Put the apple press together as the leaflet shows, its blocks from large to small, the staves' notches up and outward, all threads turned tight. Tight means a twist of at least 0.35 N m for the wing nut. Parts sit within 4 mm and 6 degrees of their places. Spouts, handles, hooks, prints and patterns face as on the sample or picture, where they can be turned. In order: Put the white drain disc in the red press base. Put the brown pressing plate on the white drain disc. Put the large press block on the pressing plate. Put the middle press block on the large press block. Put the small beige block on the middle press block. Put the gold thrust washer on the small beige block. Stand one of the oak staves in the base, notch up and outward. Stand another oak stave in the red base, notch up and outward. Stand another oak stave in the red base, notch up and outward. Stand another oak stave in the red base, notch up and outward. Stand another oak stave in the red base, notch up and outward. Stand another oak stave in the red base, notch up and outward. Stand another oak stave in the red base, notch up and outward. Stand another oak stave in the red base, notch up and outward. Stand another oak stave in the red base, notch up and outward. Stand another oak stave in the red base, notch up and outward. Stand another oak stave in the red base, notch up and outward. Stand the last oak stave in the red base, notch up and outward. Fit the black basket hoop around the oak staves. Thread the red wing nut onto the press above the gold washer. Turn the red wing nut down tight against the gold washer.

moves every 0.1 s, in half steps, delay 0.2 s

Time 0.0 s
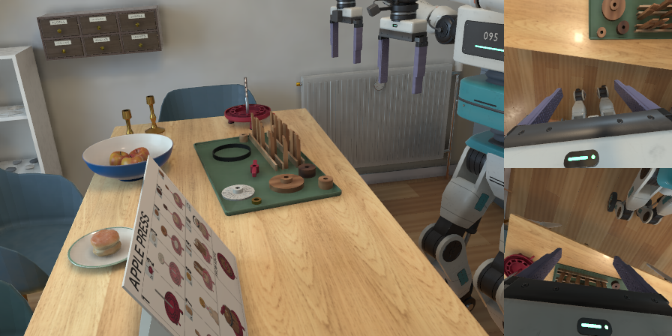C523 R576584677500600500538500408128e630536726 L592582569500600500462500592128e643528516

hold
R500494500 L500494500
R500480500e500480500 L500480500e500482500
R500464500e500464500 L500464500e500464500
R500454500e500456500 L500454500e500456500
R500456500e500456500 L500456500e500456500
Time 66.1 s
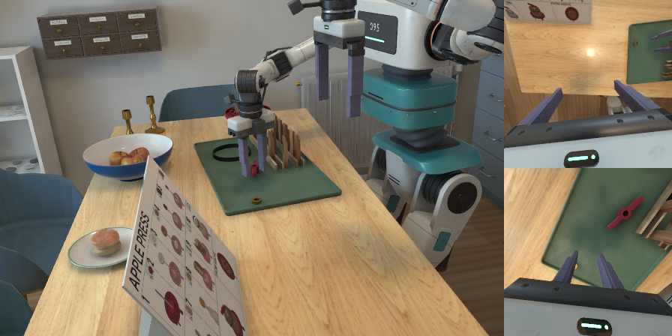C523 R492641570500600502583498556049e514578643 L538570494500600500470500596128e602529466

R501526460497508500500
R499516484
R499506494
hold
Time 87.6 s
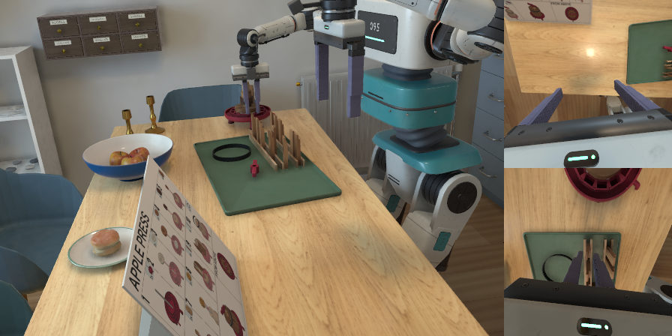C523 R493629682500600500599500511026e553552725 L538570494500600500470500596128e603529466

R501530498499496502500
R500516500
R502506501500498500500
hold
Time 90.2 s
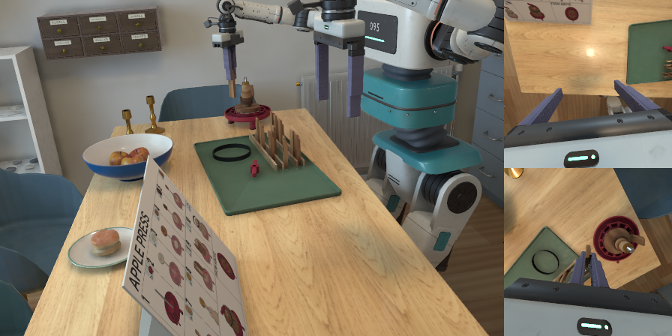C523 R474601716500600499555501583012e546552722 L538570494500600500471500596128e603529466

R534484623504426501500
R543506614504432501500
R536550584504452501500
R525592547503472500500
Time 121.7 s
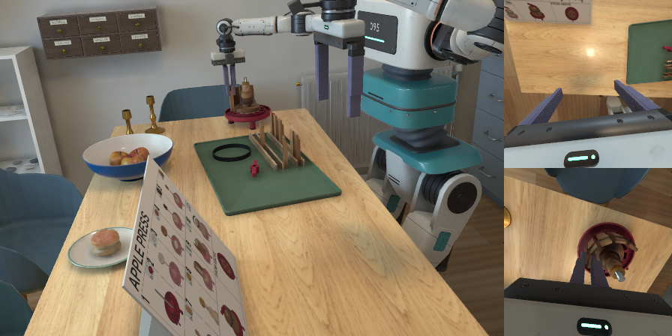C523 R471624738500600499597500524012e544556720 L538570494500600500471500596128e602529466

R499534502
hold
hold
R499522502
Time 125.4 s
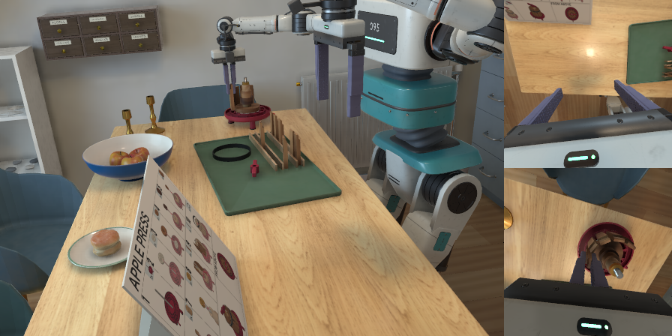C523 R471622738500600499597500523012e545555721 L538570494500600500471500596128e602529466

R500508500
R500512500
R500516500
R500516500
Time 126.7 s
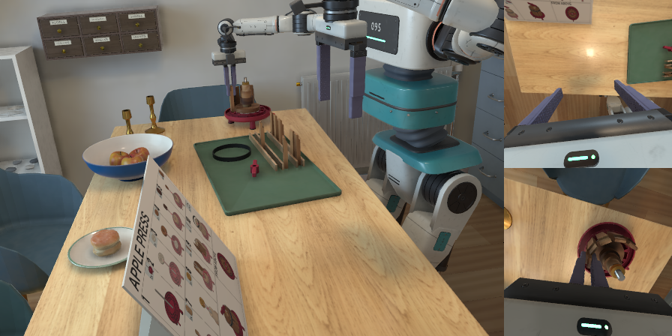C523 R472624738499600500597501522012e544556720 L538570493500600500470500596128e603529466

R500486500
R500484500
hold
hold
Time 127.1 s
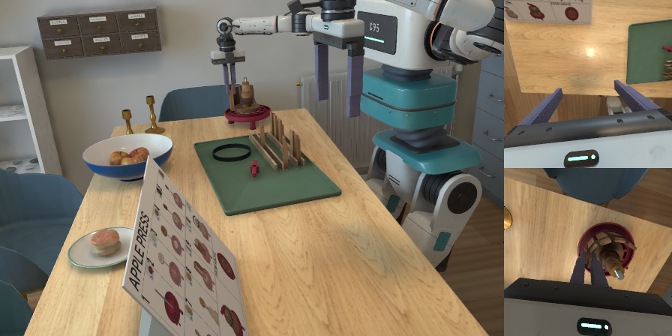C523 R471622738500600500597500523012e544556720 L538570494500600500471500596128e602529466

hold
hold
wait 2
R502502494
R503502490
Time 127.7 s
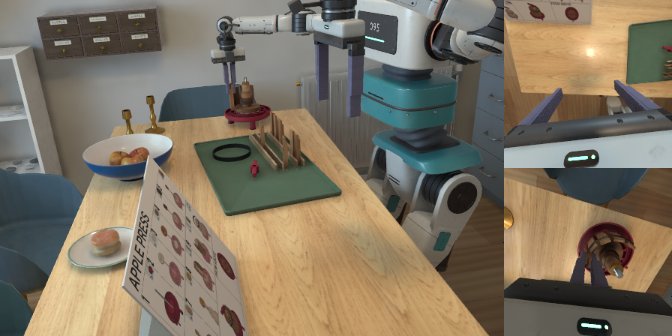C523 R471622738500600500597500523012e544555720 L538570494500600500471500596128e602529466

R502504491
R500508497
R500512500
R500514500
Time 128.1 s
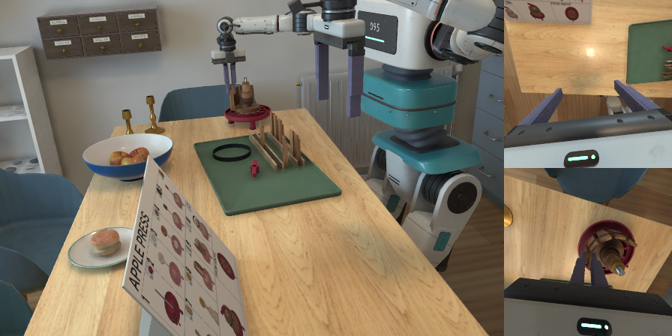C523 R472623736500600500597500523012e545555721 L538570494500600500470500596128e602529466

R500516500
R500518500
R502518501
R502516501
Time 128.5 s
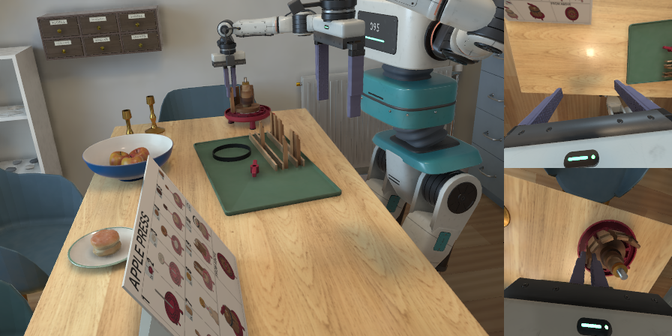C523 R472626736500600499597500523012e545556721 L538570494500600500470500596128e602529466

hold
R500502500501500498500
R500502500
hold
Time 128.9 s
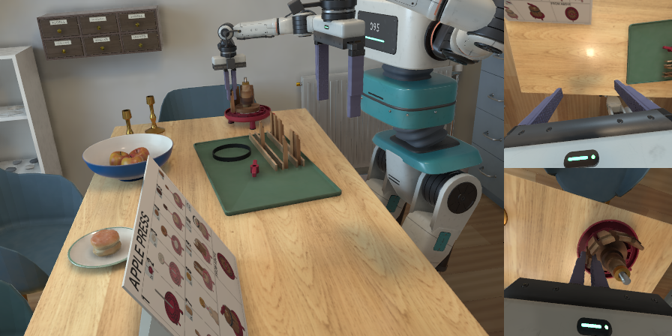C523 R472628736500600499597501523012e545557721 L538570494500600500470500596128e602529466

R502502501500500500511
hold
hold
hold
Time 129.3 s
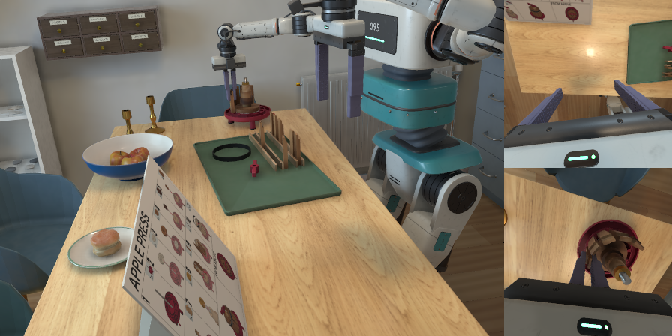C523 R472628736500600499597500523012e545557721 L538570494500600500470500596128e602529466

hold
hold
hold
hold
hold
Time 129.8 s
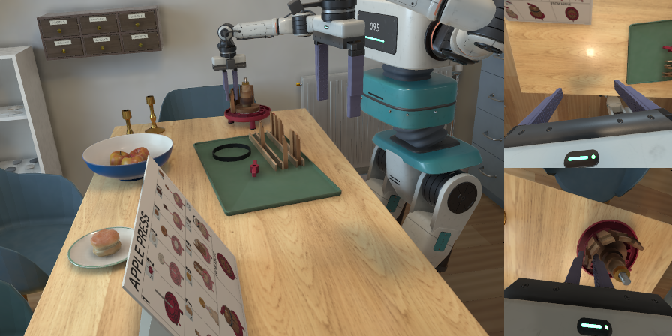C523 R472629736500600500597500523023e545557721 L538570494500600500470500596128e602529466

hold
R498484499
R498464499
R501430498500498500500
R505406491500492500500
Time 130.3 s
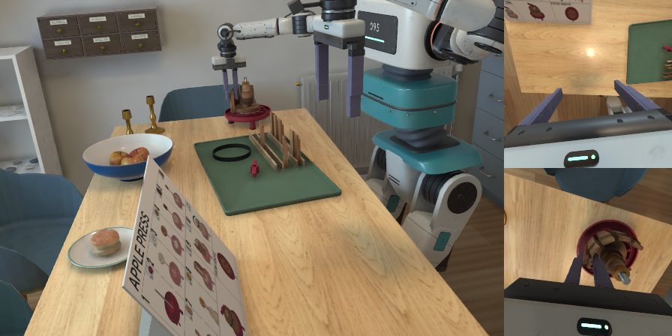C523 R472627736500600500597500523023e545556721 L538570494500600500470500596128e602529466

R518416453500466500500
R534442410500438500503
R545474386501420498500
R548500375501412498500
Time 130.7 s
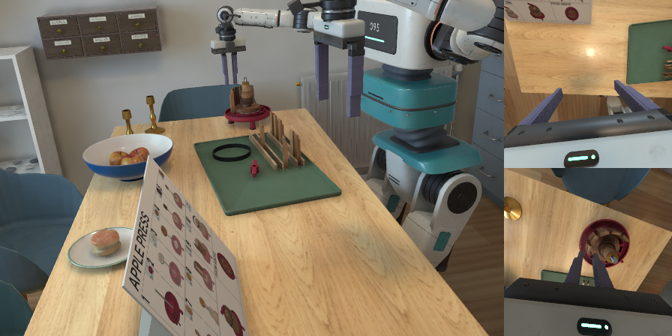C523 R472612734500600500596500528023e547552722 L538570494500600500470500596128e602529466

R548516373498410499500
R549520371497410498500
R551522372497412498500
R549522371497412498500
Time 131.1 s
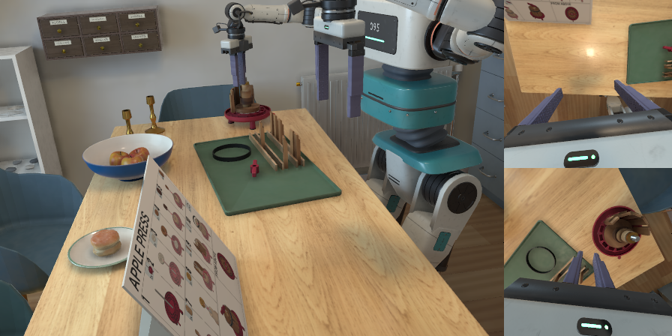C523 R483608706499600501556499583026e555550726 L538570494500600500470500596128e602529466

R549522371498410499500
R548522373498410499500
R548520373498412499500e449524471
R548520373498412499500e441528462
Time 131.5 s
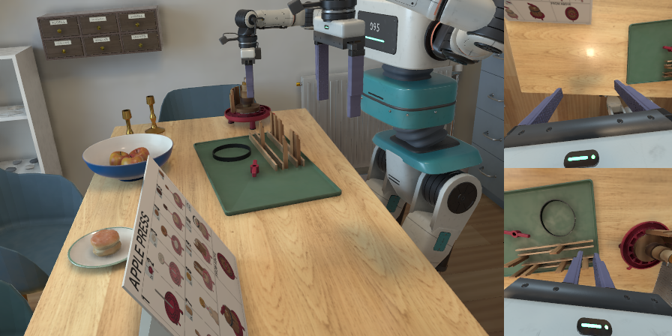C523 R493612679499600501493499600026e552552725 L538570494500600500470500596128e602529466

R547520374498412499500e434532451
R548520375500412497500
R547520374498412499500
R547522377498414499500
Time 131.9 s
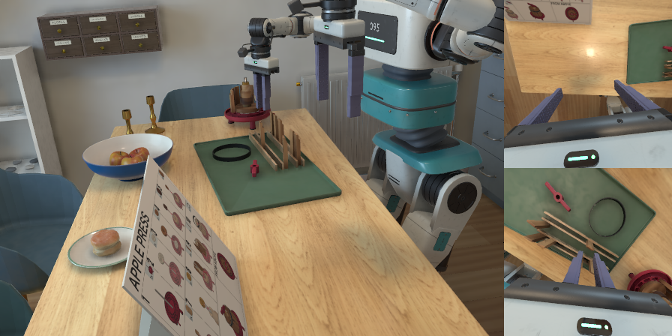C523 R503617651499600501432499574026e539558716 L538570494500600500470500596128e602529466

R544522385498420499500
R538522398498430499500
R527522430498452499500
R515520461498472499500
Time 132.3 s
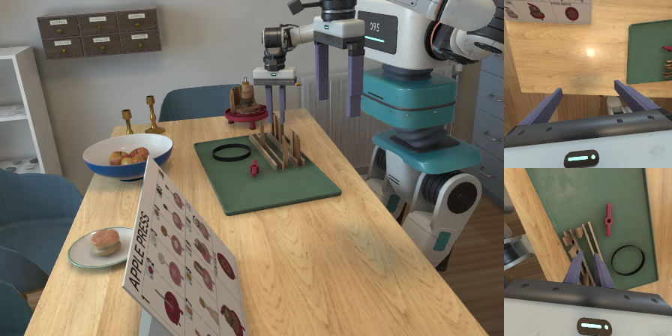C523 R513621625500600501402500518026e523567698 L538570494500600500470500596128e602529466

R505512484
hold
hold
R502500501500500500500
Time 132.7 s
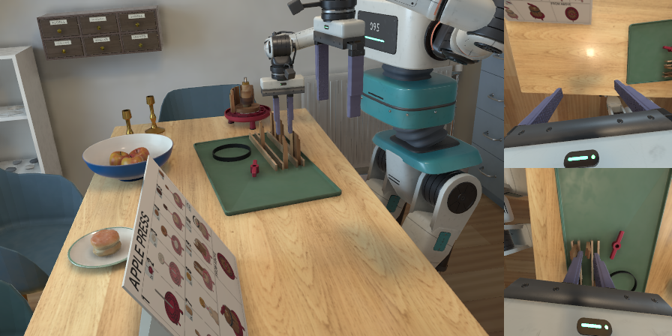C523 R517625614500600500400500492026e519571688 L538570494500600500471500596128e602529466

hold
R500500500
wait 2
R500510500
R500524500
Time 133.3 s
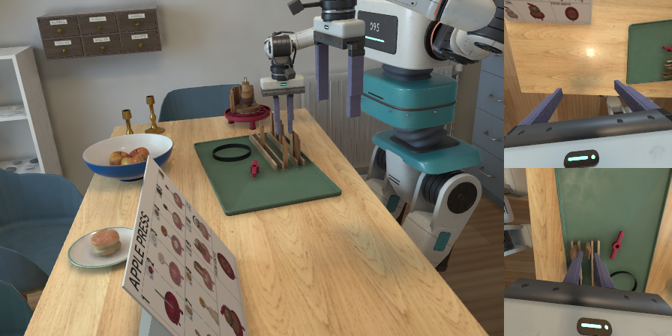C523 R517625614500600500400500492026e519571688 L538570494500600500471500596128e602529466

R499540502
R502550501
R502544501499502502500
R500530500
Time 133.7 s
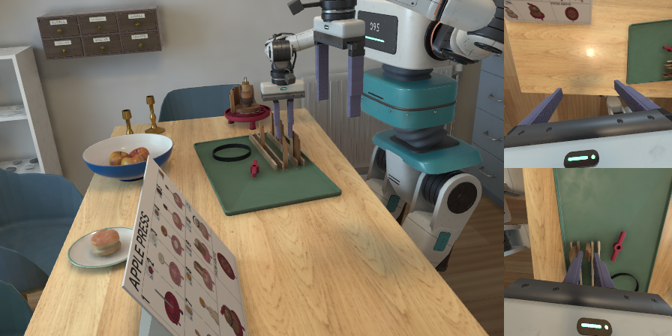C523 R517630614500600500400500492026e520573688 L538570494500600500470500596128e602529466

R500514500
R500506500
hold
R500500500500500500474
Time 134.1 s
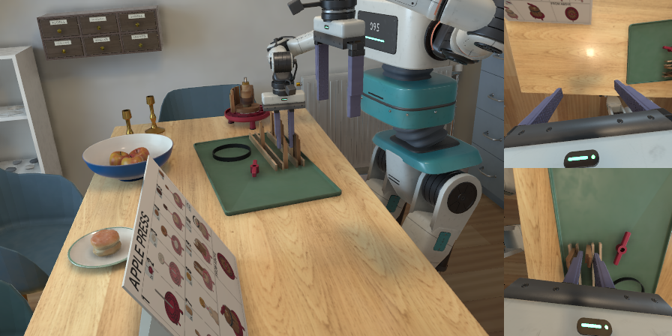C523 R517637614500600500400500493026e521576689 L538570494500600500470500596128e603529466

hold
hold
hold
hold
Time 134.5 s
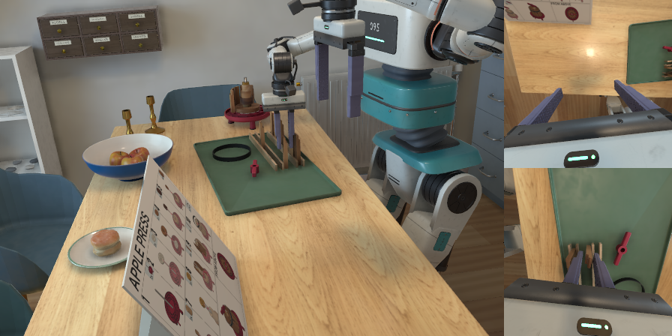C523 R517637614500600500400500493026e521576689 L538570494500600500470500596128e602529466

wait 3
R500484500
R500464500
R498434503500502500500
R496410512500508500500
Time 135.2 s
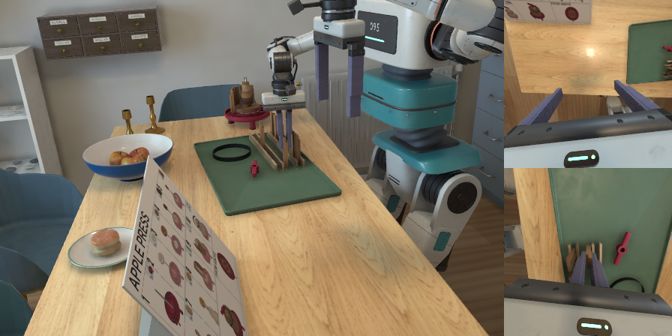C523 R517636614500600500400500493012e521575689 L538570494500600500471500596128e602529466

R485410546501526498500
R470424581501548498500
R461444606501564498500
R458462617500572500500
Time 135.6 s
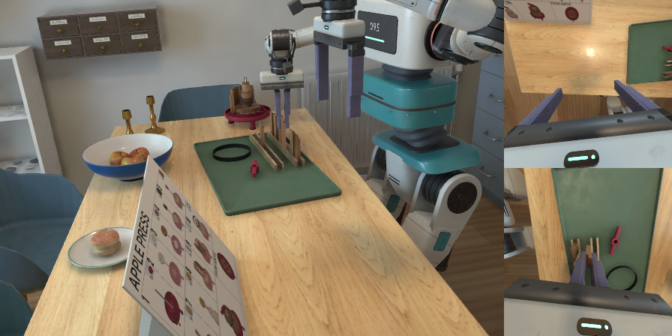C523 R515619618499600500400499502012e520568692 L538570493500600500470500596128e602529466

R455476620500574500500
R454480621501576498500
R454482621501576498500
R454482621502574501500
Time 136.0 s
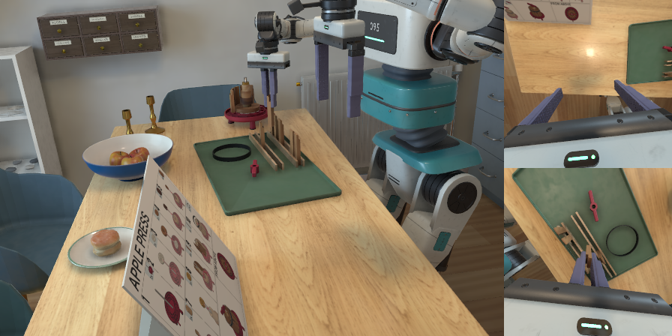C523 R507610643500600499414500552012e534559712 L538570494500600500471500596128e603529466

R454482621502574501500
R454482621502574501500
R454482621502574501500
R454482621503574500500
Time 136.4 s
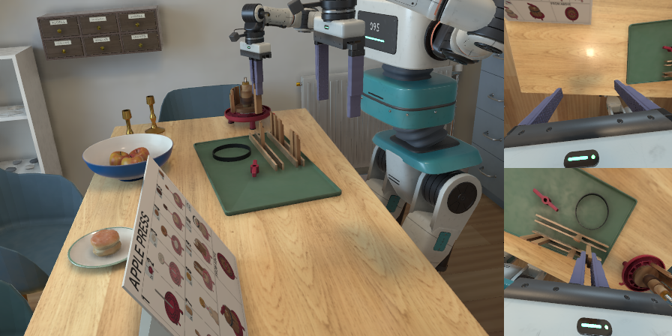C523 R497605669500600499456501590012e548552723 L538570494500600500470500596128e603529466

R454482621503576500500
R454484621502576501500
R454488621502574501500
R455498620502572501500
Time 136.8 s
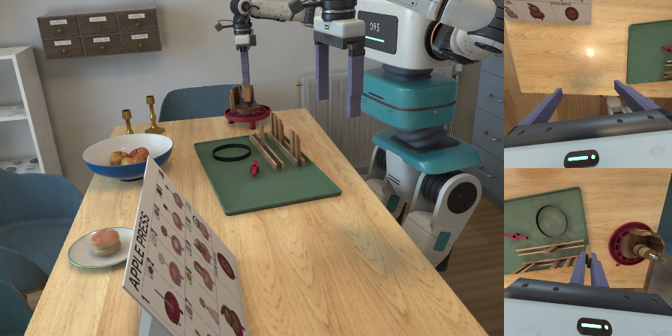C523 R487601696500600499512501599012e554549726 L538570494500600500470500596128e603529466

R458526609503568500500
R463558590503558500500
R477586553504532501500
R491596518503510502500
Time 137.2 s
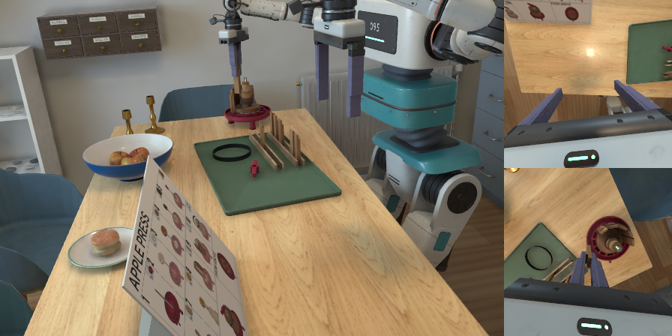C523 R478602722500600498562501578012e552550725 L538570494500600500471500596128e603529466

R497576500
R500548497
R500524497
hold
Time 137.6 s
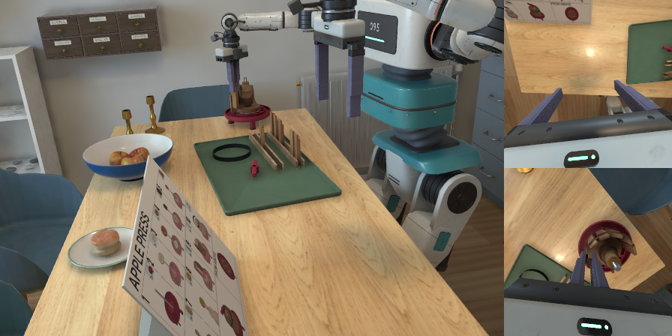C523 R475620729499600500573501568012e551553724 L538570494500600500470500596128e603529466

hold
hold
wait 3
R500506500501500498500
R500512500
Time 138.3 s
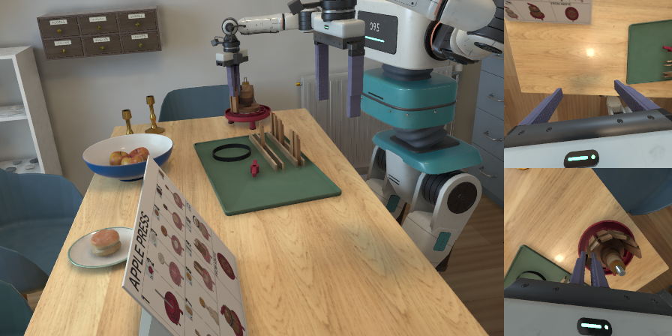C523 R475623729499600500573501568012e551554724 L538570494500600500470500596128e602529466

R502518501
R502520501
R500520500
R500518500
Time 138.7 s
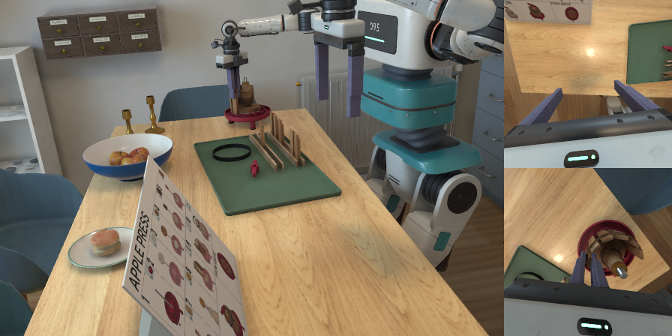C523 R475625729500600500573500568012e550554724 L538570494500600500471500596128e602529466

Re497496500
hold
hold
R500502500
